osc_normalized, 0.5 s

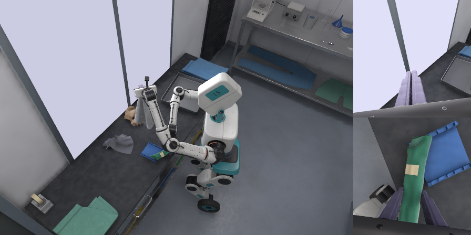R 365 93 33, 5 4 -100, 63 -78 0, 44. L 591 -57 506, 42 -74 -53, -86 -50 1, 3. Base. Camera 231 1050 1639, 6 -62 -78, -98 -17 6

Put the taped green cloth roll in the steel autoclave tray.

[0.004, -0.025, 0.051, 0.000, 0.000, 0.000, 0.37, 0.000, 0.000, 0.000, 0.000, 0.000, 0.000, 1.00, 0.000, 0.000, 0.000]
